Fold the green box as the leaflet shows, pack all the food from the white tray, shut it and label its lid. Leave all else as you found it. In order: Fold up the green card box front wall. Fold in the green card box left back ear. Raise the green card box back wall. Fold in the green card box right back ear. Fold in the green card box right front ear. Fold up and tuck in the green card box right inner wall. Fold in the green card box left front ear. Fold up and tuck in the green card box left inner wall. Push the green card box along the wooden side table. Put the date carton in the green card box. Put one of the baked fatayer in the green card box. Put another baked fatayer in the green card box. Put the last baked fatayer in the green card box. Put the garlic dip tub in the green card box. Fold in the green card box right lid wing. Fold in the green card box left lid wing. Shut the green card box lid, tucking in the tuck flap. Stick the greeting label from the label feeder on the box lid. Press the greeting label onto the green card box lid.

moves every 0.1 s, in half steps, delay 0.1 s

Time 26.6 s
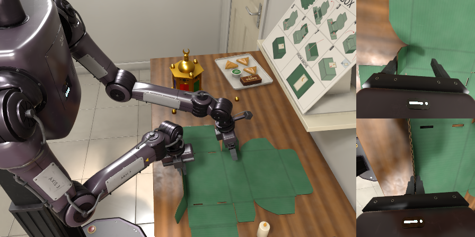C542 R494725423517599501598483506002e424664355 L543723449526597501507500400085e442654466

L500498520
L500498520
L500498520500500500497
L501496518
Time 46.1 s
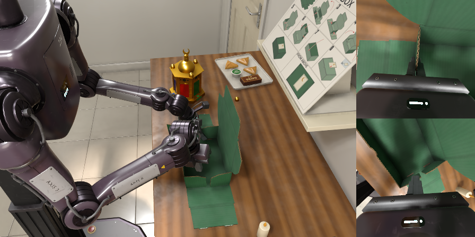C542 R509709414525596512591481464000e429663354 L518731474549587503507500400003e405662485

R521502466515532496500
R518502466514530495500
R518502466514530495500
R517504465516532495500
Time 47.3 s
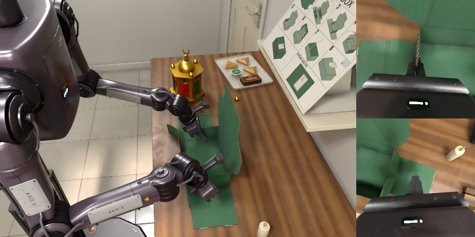C542 R521711390546587519540499408000e416664342 L518731474549587503507500400003e405662485

R517504465515530496500
R516506462514532498500
R516508459516530502500
R512512461516524509500
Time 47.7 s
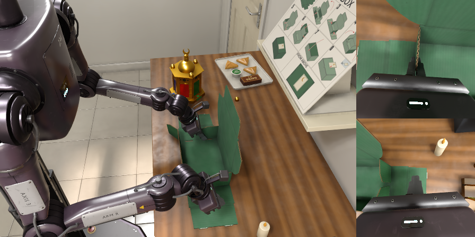C542 R525712382552583518517510402000e412664343 L518731474549587503507500400003e405662485

R507518468516512519500
R502522471515500529500
R495524476515494534500
R493524480513492532500
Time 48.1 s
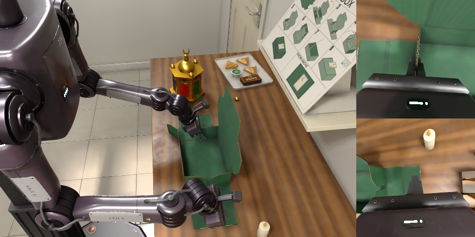C542 R526716374539589525508524403000e416665353 L518731474549587503507500400003e405662485

R493522482513492532500
R494516488511494526500
R496506495506496512500
hold
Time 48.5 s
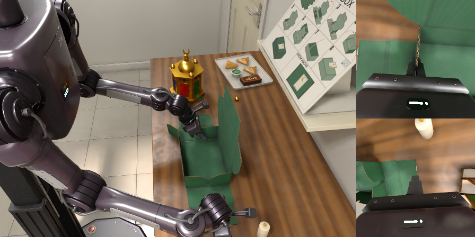C542 R525721371519592535507534406000e430662363 L518731474549587503507500400003e405662485

hold
hold
hold
R503518502 L492522501495500504500
R505536504 L492520501492500504500
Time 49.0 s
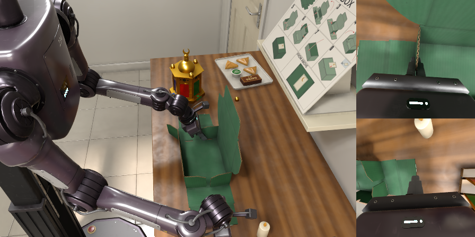C542 R525721370518592535507534406000e431661364 L518731474549587503507500400003e405662485

R506540502500498500500 L493520500490500503500
R505536504 L493520500489500504500
R503526510 L493518500488500503500
R499510514 L493518500490500503500
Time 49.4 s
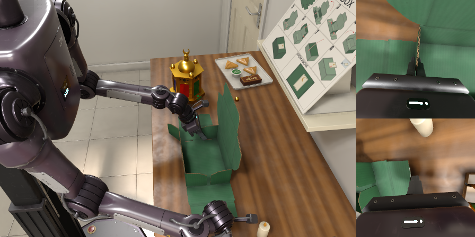C542 R526729371518592535508534406000e432661359 L518731474549587498507493400003e404663483

R496478525508500499500 L491518498493500502500
R495452534515502496500
R495442539515504496500e499496537 L491518498502500504500
R494448551514502495500e499496524 L492520497505500504500
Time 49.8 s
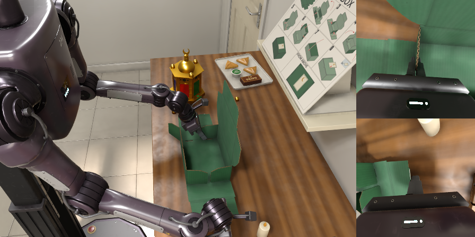C542 R526725375519590540507539408000e432661363 L518731474549587494507489401003e404663482

R497470540510500497500e500498503 L492520497502502504500
R497490520e506502482
R500498510503500500540e505504476
R497490523505500496540e494502495 L494520498502500504500
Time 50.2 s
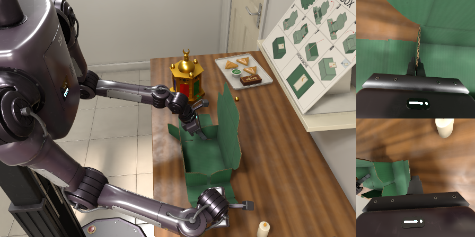C542 R525718381522586546507545411000e432661364 L518731474549587497507493400003e404663483

R497480540508502493540 L493522500509500504500
R495476549508504493540 L493522500508500506500
R495474546505504494540e477506510 L493522500504500505500
R495474556506504492532e474508501
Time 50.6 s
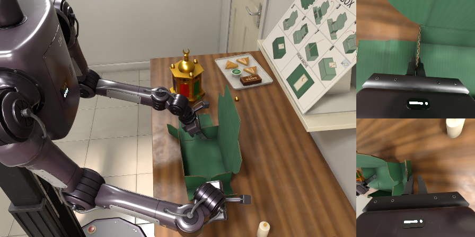C542 R525714386526583549506549413018e429661366 L518731474548587503507499400003e405662484

R494480561506504492500e472508491 L493522500499502504500
R495482559505502494500e476506489
R495486556501502496500e481504496
R500492553502502497500
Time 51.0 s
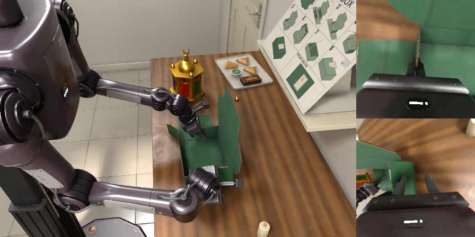C542 R524709398532580551507552415050e424663365 L518731474548587503507500400003e405662485

R504498551505502496500
R503506545505502496500
R499516542504502495500
R495522539501504496500
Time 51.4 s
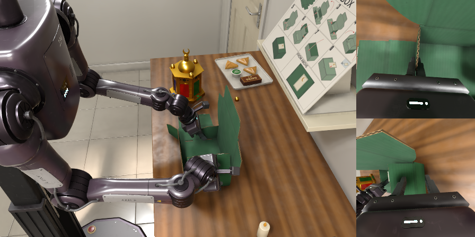C542 R524708409535577553507554416050e421663366 L518731474549587503507500400003e405663485

R495526536494502495500
R500526530481500496500
R503528522471502495500
R506532512468502493500
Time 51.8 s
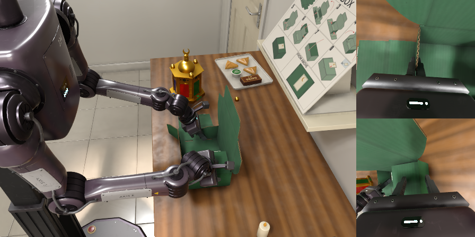C542 R524713416539579548507549413050e420664363 L518731474548587503507500400003e405662485

R506534502468502493500
R505522496481500496500
R502508497493500500500
R500502497
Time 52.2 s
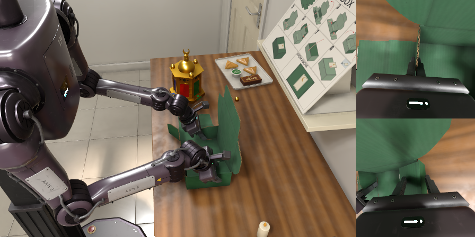C542 R525719418543585531508530405050e424664356 L518731474549587503507500400003e405663485

hold
R500504497498500499500
R506512492485500496500
R510522487471500495500
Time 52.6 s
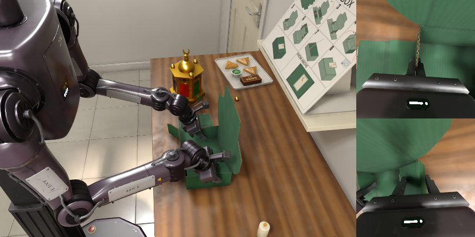C542 R525719417543585530508529405050e424664356 L518731474549587503507500400003e405663485

R510526487471502495500
R507528490475502496500
R506526492477500497500
R506524492478500499500
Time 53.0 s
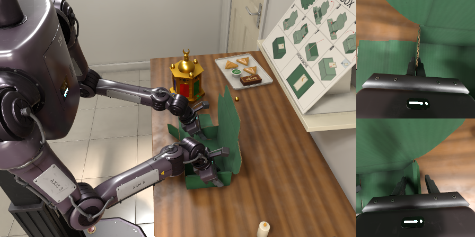C542 R527724415546588513508510401050e432662353 L518731474549587503507500400003e405663485

R504516495487500500500
R501506498
hold
R501500498500500500493
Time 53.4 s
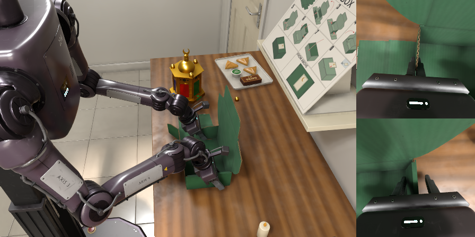C542 R528727414546589504508500400050e436660353 L518731474549587503507500400003e405663485

hold
R500500500
hold
hold
R501498498500500500493
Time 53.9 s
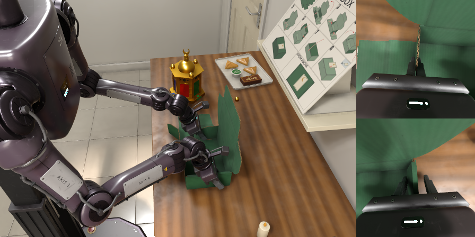C542 R528727414546589504508501400044e436660353 L518731474549587503507500400003e405663485

hold
R502500494498502499493
hold
R503500490497500500493
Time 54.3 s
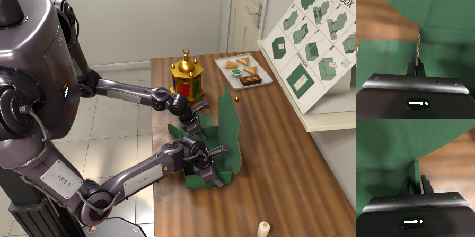C542 R527727416546588505509501400031e436660354 L518731474549587502507499400003e405663485

hold
R502502487498502499493
hold
R503502490497502500493
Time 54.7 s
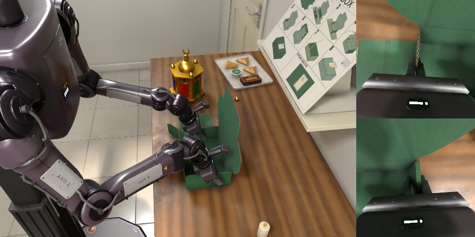C542 R527727416546588506509502400023e436660353 L518731474549587502506499400003e405663484

hold
R502502491496500499493
hold
R501502496496500499493
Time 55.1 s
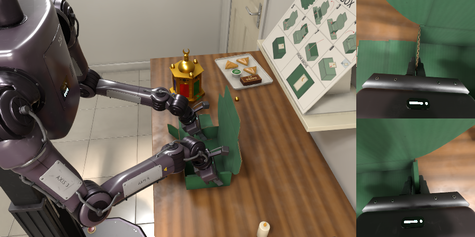C542 R528727415546588506508502400017e436660353 L518731474549587503507499400003e405663484

hold
R501502498497500500495
hold
R502502501497500500497
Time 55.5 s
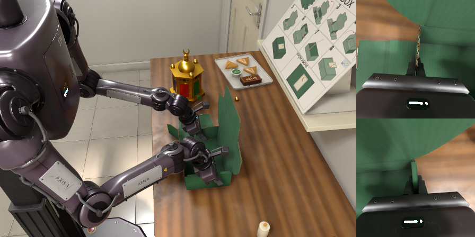C542 R528727414546588505508502400010e436660353 L518731474549587503507500400003e405663485

hold
R502502501498500499497
hold
hold
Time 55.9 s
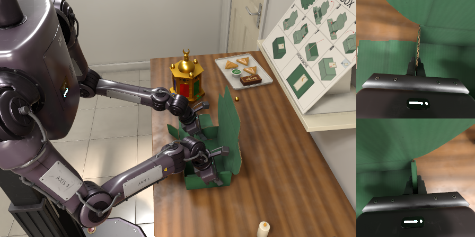C542 R528727414546588505508501400009e436660353 L518731474548587503507500400003e405663485

R500502503500500500497
R500506503
R500520503
R500536503
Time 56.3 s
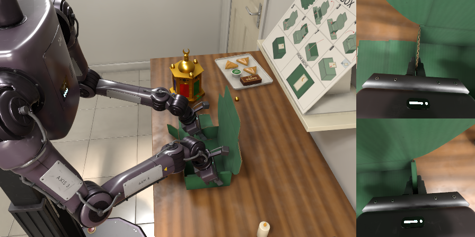C542 R528727414546588504508500400009e436660353 L518731474548587503507500400003e405663485

R500554503
R499568502500500500507
R500568500
R497558500
